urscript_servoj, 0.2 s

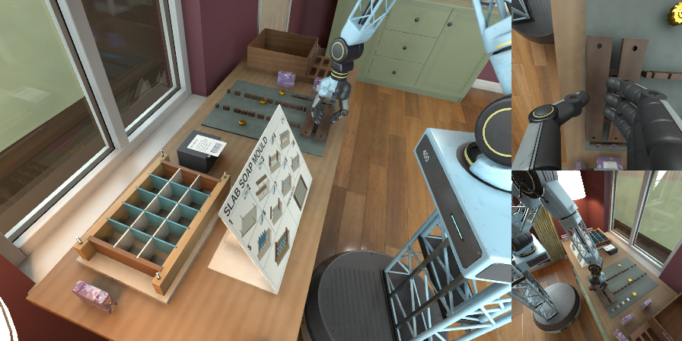R joints 64 43 5 118 -9 19 -41, 343 -492 62, 1 0 -100, 98 -20 1, 25, tips 0 -25 175, 30 23 178, 0 23 178, -30 23 178. Torso joints 603. Base. Camera 549 500 726, 4 -70 -72, -99 -12 6
servoj([1.1211, 0.7513, 0.0836, 2.0555, -0.1534, 0.3307, -0.7102])
rq_move(213)
set_thumb([0.000, -0.025, 0.175])
set_index([0.030, 0.023, 0.178])
set_middle([0.000, 0.023, 0.178])
set_ring([-0.030, 0.023, 0.178])
set_torso([0.603])
set_base([0.000, 0.000, 0.0000])

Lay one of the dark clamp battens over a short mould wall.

servoj([1.1273, 0.7638, 0.0904, 2.0467, -0.1464, 0.3320, -0.7098])
set_base([0.000, 0.000, -0.0004])
